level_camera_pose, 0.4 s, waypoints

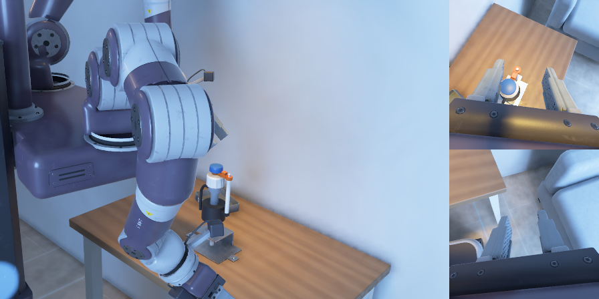R 45 607 755, 66 73 16, 53 -31 -79, 40. L 8 465 1230, 66 70 -27, -42 4 -91, 58. Base. Camera 803, 2 37 93, 100 -6 0
R511652439566573516553469421040 L502616558566570473458504409058 B500500500

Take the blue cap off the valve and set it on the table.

R503661430532595499579472445040 L502624562562574474462500407058
